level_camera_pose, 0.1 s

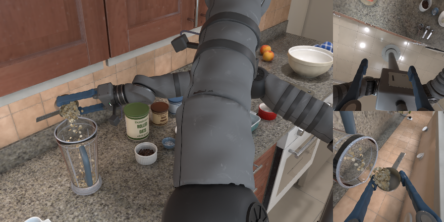R -310 533 833, -97 25 1, -22 -83 -51, 67. L 106 359 485, 0 100 0, 59 0 81, 124. Camera 1767, 0 55 83, 100 0 0
R422633458403525501478417449067 L527590371500600500559500581124

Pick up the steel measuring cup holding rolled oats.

R423634457403525500482429432053
